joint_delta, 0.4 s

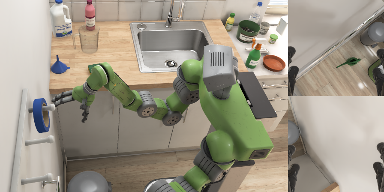R joints -11 25 90 33 112 149 132, 623 -125 1139, 57 -1 -82, 81 -11 57, 126, tips 18 -74 147, 18 74 147, -18 74 147, -18 -74 147. L joints 31 65 58 6 142 153 149, 632 414 1146, 37 -25 -90, -63 -78 -4, 126, tips 18 74 147, 18 -74 147, -18 -74 147, -18 74 147. Torso joints 571. Camera 543 795 2223, -17 -66 -73, -98 16 9

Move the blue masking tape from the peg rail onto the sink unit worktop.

R404376537659516349414500t500500500i500500500m500500500r500500500 L500499500501500499501500
